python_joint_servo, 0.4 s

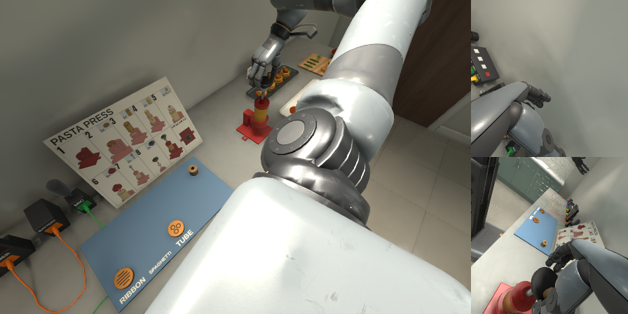R joints 50 112 -76 70 154 -86 -112, 348 -627 273, 1 -1 -100, 27 96 0, 64, tips 17 6 124, 27 86 125, 6 86 125, -13 41 63. L joints -18 50 37 127 -88 47 -94, 475 281 495, 50 -87 4, -82 -45 36, 96, tips 17 13 122, 29 -106 123, 6 -107 125, -18 -107 121. Torso joints 759. Base. Head -56 55. Camera 90 -60 683, 32 -47 -82, -83 -56 0
right.servo_j([0.873, 1.947, -1.323, 1.229, 2.682, -1.509, -1.948])
right.gripper.move(0.064)
right.move_thumb(0.017, 0.006, 0.124)
right.move_index(0.027, 0.086, 0.125)
right.move_middle(0.006, 0.086, 0.125)
right.move_ring(-0.013, 0.041, 0.063)
left.servo_j([-0.319, 0.877, 0.652, 2.225, -1.529, 0.816, -1.645])
left.gripper.move(0.096)
left.move_thumb(0.017, 0.013, 0.122)
left.move_index(0.029, -0.106, 0.123)
left.move_middle(0.006, -0.107, 0.125)
left.move_ring(-0.018, -0.107, 0.121)
torso.move(0.759)
base.move(0.000, 0.000, 0.000)
head.move(-0.978, 0.964)

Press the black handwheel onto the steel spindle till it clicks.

right.servo_j([0.908, 1.883, -1.269, 1.148, 2.573, -1.710, -2.097])
right.gripper.move(0.063)
right.move_thumb(0.017, 0.007, 0.124)
right.move_ring(-0.013, 0.040, 0.066)
left.servo_j([-0.320, 0.876, 0.653, 2.225, -1.528, 0.817, -1.646])
head.move(-0.976, 0.963)
